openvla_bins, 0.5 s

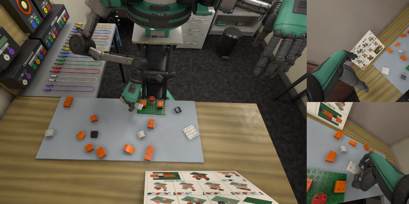R -94 19 746, -5 53 85, -39 77 -50, 16, tips 17 25 107, 17 67 107, 6 45 63, -10 42 56, -22 42 51. L 280 -124 384, -3 53 85, 28 -81 51, 96, tips 15 12 123, 21 -106 124, 4 -106 125, -13 -107 122, -28 -104 102. Base. Camera 739, 3 -53 -85

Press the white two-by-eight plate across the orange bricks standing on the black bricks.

196 112 149 130 96 77 2 128 128 128 128 128 128 128 128 128 128 128 128 128 128 128 128 128 128 128 128 128 255 128 128 128 128 128 128 128 128 128 128 128 128 128 128 128 128 128 128
